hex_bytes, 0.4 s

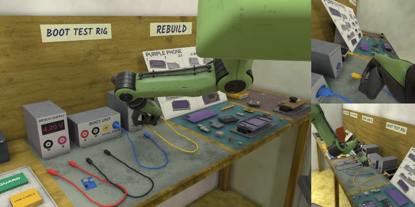R -43 359 834, -23 92 33, 84 2 54, 0, tips 18 37 106, 19 52 107, 6 44 67, -10 42 59. Base. Camera 426, 0 32 95, 100 0 0

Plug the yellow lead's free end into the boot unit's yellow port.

81D7D281C7EC7F57FBFFF80080080080080080080080080080080080094881398A
